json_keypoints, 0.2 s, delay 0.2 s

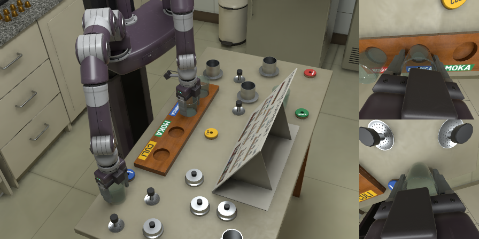R 352 -526 39, 0 0 -100, 0 -100 0, 70. L 298 -61 48, 0 1 -100, 0 -100 -1, 71. Base. Camera 1124 -1021 1137, -50 54 -67, 77 63 -7
{"right": {"points": [352.3, -526.1, 159.5, 352.0, -480.6, 39.6, 352.0, -570.7, 39.3]}, "left": {"points": [298.0, -61.6, 167.6, 297.8, -106.2, 47.3, 297.7, -15.3, 47.9]}, "base": [0.0, 0.0, 0.000]}

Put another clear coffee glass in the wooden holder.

{"right": {"points": [351.6, -526.1, 160.1, 351.2, -486.7, 40.3, 351.2, -564.7, 40.0]}, "left": {"points": [298.5, -61.3, 166.8, 298.3, -114.3, 46.4, 298.2, -6.4, 47.3]}}
